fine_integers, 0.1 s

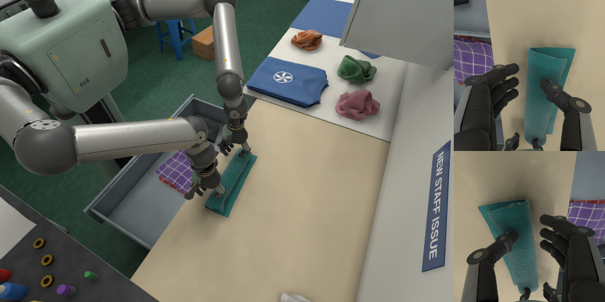R 567 -71 836, -1 3 -100, -100 1 1, 33, tips 0 -26 145, 23 25 146, 0 24 147, -23 24 146. L 562 116 836, -3 -2 -100, 100 0 -3, 33, tips 0 26 145, 23 -24 147, 0 -24 146, -23 -25 147. Base. Camera 832 -357 1592, -32 49 -81, 87 49 -4
56705,-7149,83627,-22082,22205,429,3266,0,-2610,14489,2303,2456,14646,0,2426,14654,-2303,2378,14626,56232,11615,83589,-22129,-22218,483,3254,0,2605,14523,2303,-2435,14664,0,-2419,14645,-2303,-2451,14666,0,0,0

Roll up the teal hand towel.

56771,-7118,83205,-22072,22194,413,3238,0,-2624,14483,2303,2430,14649,0,2485,14656,-2303,2413,14634,56228,11548,83163,-22128,-22226,478,3227,0,2585,14525,2303,-2458,14671,0,-2405,14649,-2303,-2476,14667,-5,1,-1
